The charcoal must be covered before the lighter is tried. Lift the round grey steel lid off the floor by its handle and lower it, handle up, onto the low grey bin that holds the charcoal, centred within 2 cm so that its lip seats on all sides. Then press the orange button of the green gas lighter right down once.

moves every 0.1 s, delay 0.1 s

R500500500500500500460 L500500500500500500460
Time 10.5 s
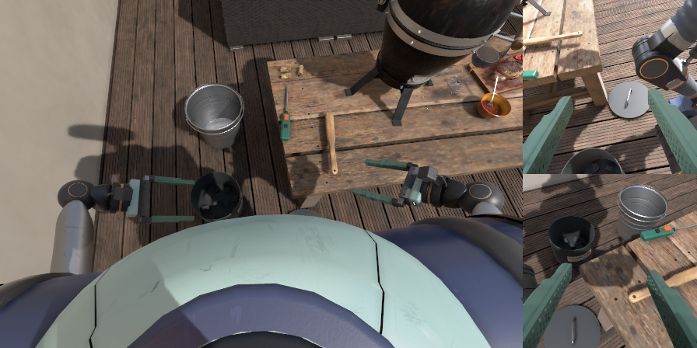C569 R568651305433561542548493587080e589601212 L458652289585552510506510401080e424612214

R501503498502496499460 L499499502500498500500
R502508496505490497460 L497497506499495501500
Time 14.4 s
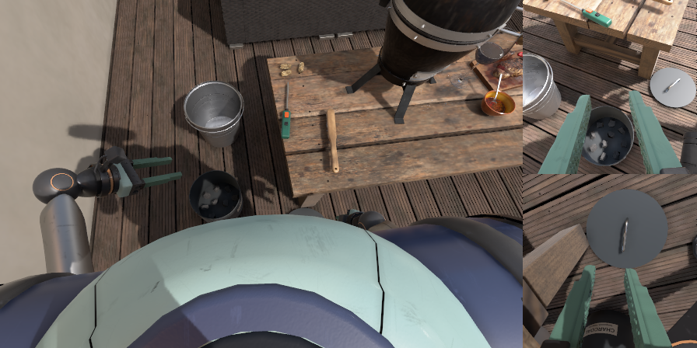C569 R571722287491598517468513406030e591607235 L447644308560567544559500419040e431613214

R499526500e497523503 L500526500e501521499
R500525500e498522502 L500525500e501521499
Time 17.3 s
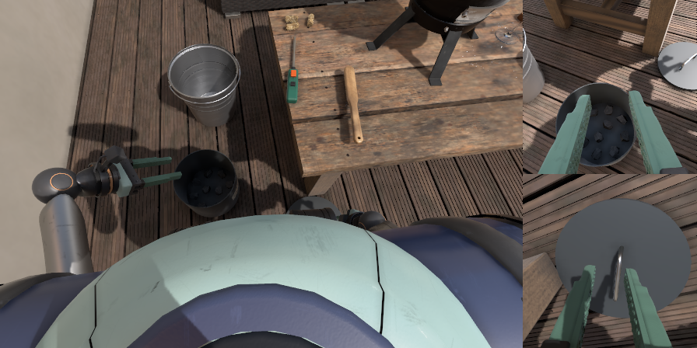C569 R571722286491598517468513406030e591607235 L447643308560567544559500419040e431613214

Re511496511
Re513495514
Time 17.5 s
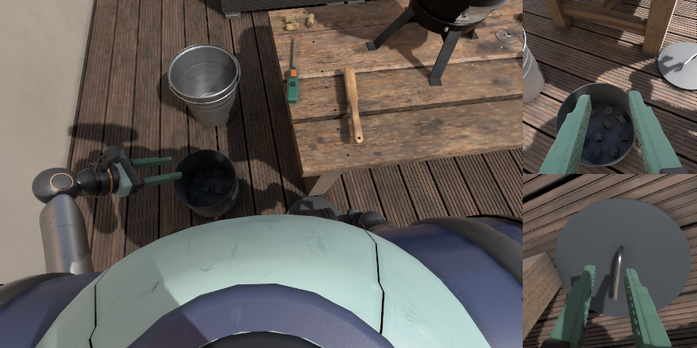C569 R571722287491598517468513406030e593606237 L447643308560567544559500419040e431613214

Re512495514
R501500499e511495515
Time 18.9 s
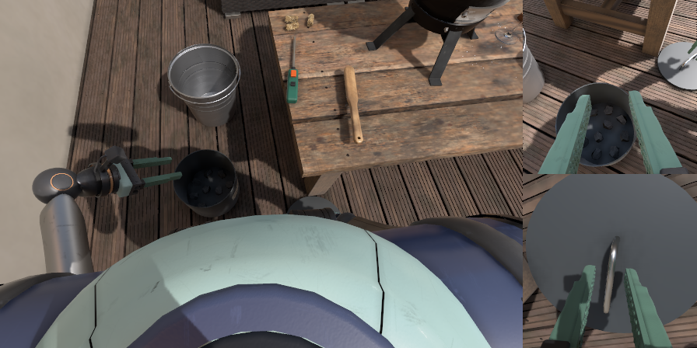C569 R561739288492599515471512405030e575613256 L447643308560567544559500419040e431613214

R501505504501500499500
hold
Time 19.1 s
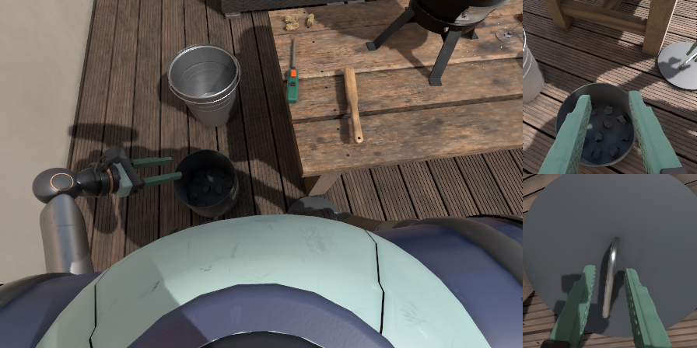C569 R560741288492599515471512405030e568614261 L447643308560567544559500419040e431613214

hold
R500500499499500500469
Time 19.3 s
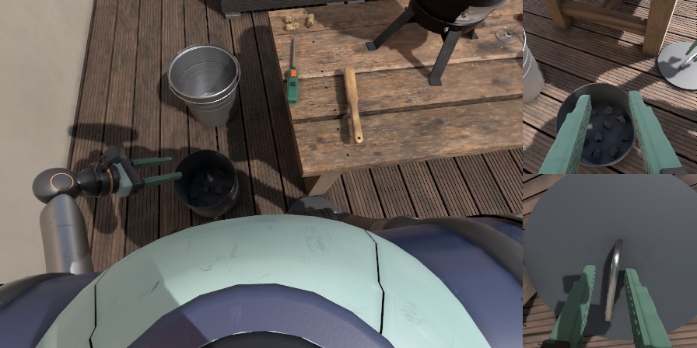C569 R560741289493599515471513405030e567614261 L447643308560567544559500419040e431613214

hold
hold
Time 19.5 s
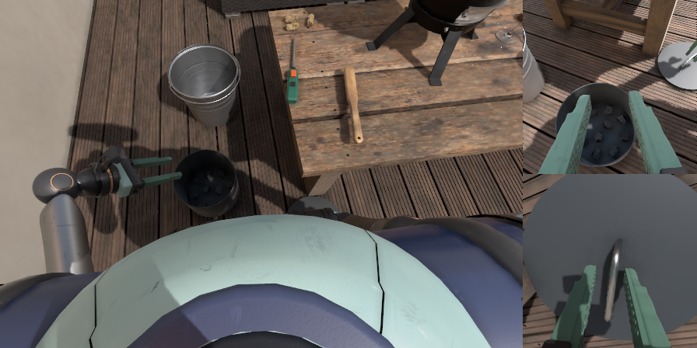C569 R560741289493599515471512405020e567614261 L447643308560567544559500419040e431613214

hold
hold
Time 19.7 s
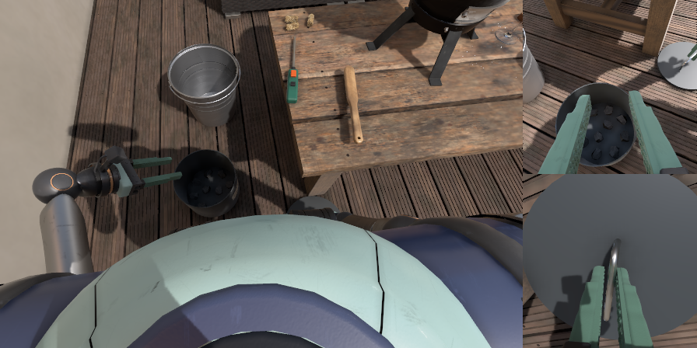C569 R560742288493599514471512405008e567614261 L447643308560567544559500419040e431613214

hold
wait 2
R507499497
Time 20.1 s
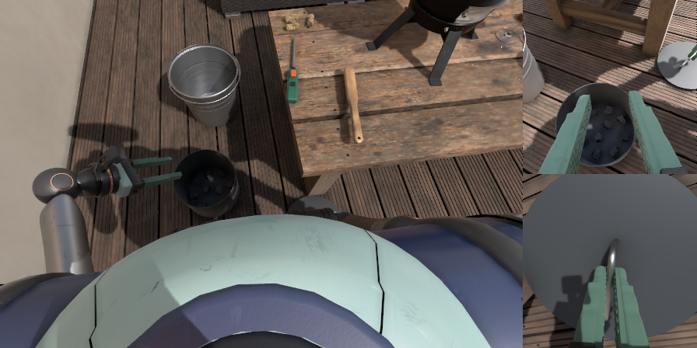C569 R560742288493599514471512405007e567614261 L447643308560567544559500419040e431613214

R514498493501500500500
R520497489
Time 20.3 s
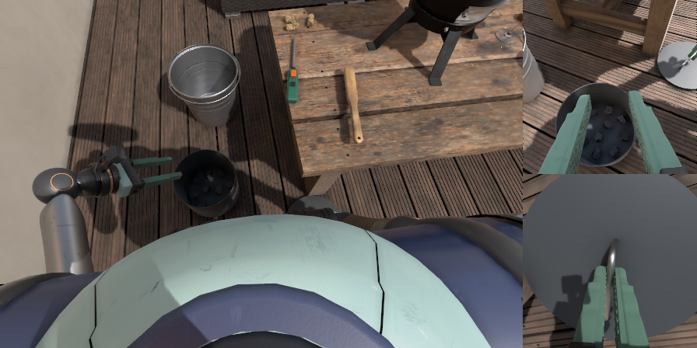C569 R561741288493599515472512405007e568614260 L447643308560567544559500419040e431613214

R523496489501500499500
R527496488
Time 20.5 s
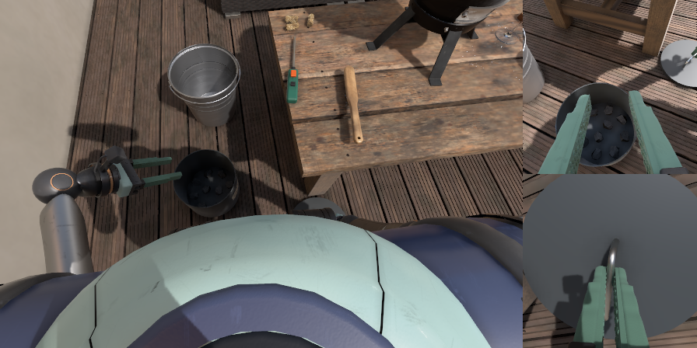C569 R565741286493599515471513405007e574613257 L447643308560567544559500419040e431613214

R529497486501501499500
R531497485501500499500
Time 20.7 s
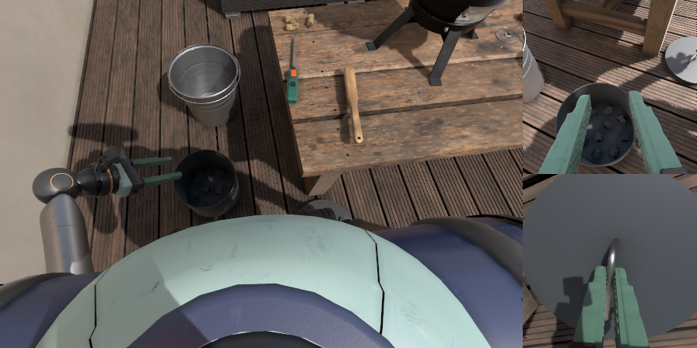C569 R571740283494599516472513405007e578612254 L447643308560567544559500419040e431613214

R531497485501500499500
R532498486
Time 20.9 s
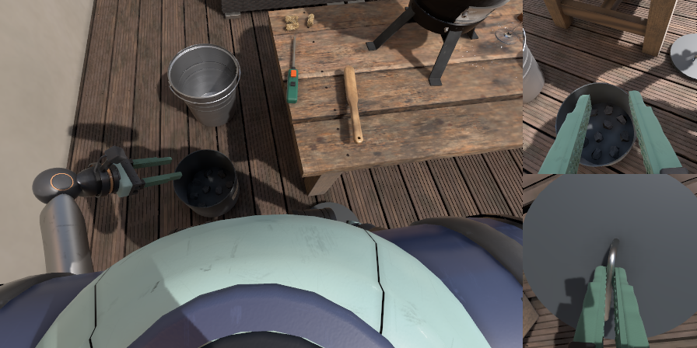C569 R580739280495598517472515405007e585611252 L447643308560567544559500419040e431613214

R528498485500500499500
R521495488
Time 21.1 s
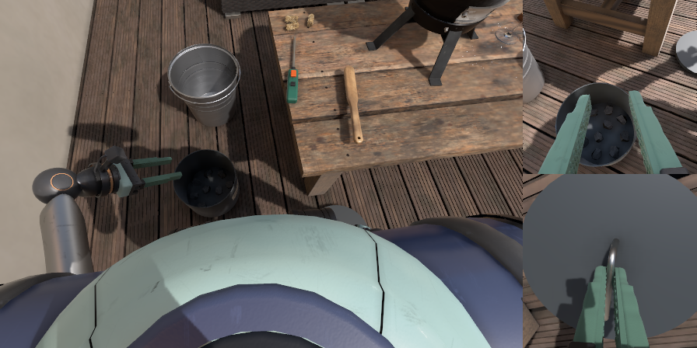C569 R584739277495598517471515405007e586610253 L447643308560567544559500419040e431613214

R513491492500500499500
R512489498
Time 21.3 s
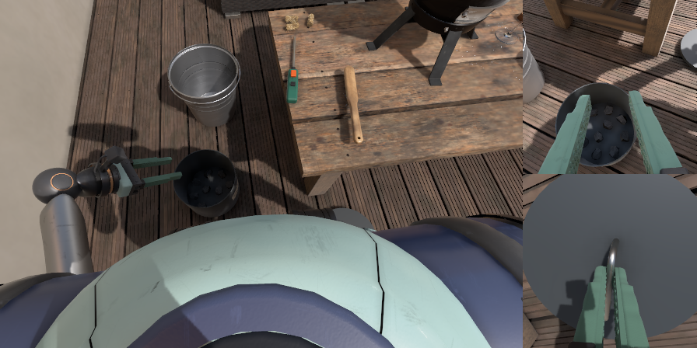C569 R589738274496598517472515405007e589609252 L447643308560567544559500419040e431613214

R511486500
R505478501501500500500
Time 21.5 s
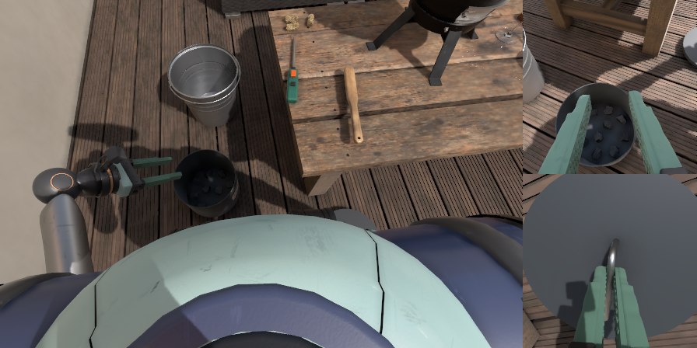C569 R592735274498598517472516405007e594606245 L447643308560567544559500419040e431613214

R504471503501500499500
R504471505
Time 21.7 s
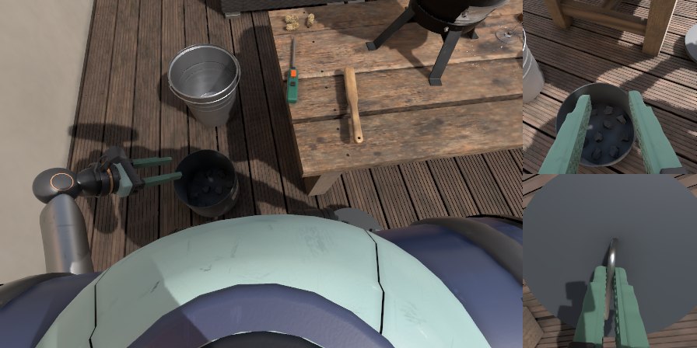C569 R593730274498598517472516405007e599603237 L447643308560567544559500419040e431613214

R502477505501500500500
R500486502501500500500
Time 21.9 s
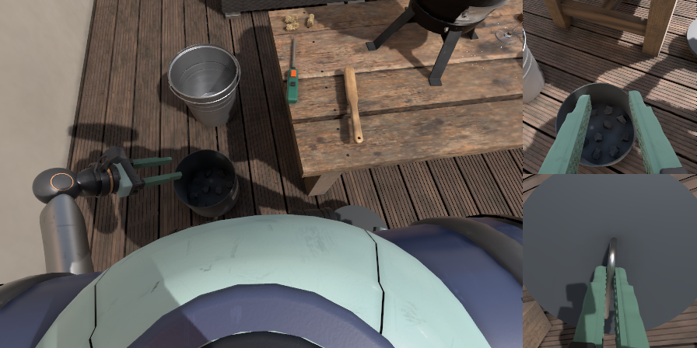C569 R594724275499598518472517405007e603600234 L447643308560567544559500419040e431613214

hold
hold
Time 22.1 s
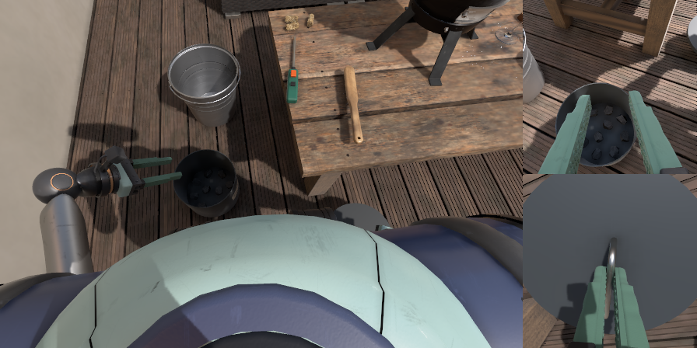C569 R594722275499598518473517405007e603599233 L447643308560567544559500419040e431613214

hold
hold
